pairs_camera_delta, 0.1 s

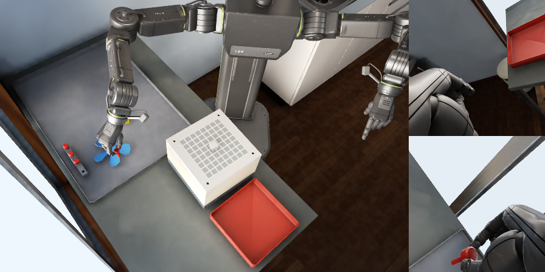R -286 45 1082, -4 52 86, -55 71 -45, 5, tips 14 27 104, 14 52 105, 6 38 53, -9 36 47, -18 35 43. L 506 -37 1049, -5 53 85, 31 -80 51, 61, tips 13 11 103, 13 -89 104, 5 -36 63, -8 -33 56, -18 -33 50. Base. Camera 1138, 5 -52 -85

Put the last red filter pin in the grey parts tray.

R: position x=-72 y=+13 z=+19 rotation rx=-0.7 ry=+3.4 rz=+6.7 grip=-5 thumb thumb_x=+0 thumb_y=+12 thumb_z=-4 index index_x=+2 index_y=-12 index_z=-4 ring ring_x=+0 ring_y=-1 ring_z=+0 little little_x=+1 little_y=-1 little_z=+1 | L: position x=+0 y=+0 z=+0 grip=+1 thumb thumb_x=+0 thumb_y=+0 thumb_z=+0 index index_x=+0 index_y=+0 index_z=+0 middle middle_x=+0 middle_y=+0 middle_z=+0 ring ring_x=+0 ring_y=+0 ring_z=+0 little little_x=+0 little_y=+0 little_z=+1 | base forward=+0 left=+0 turn_left=+0.0
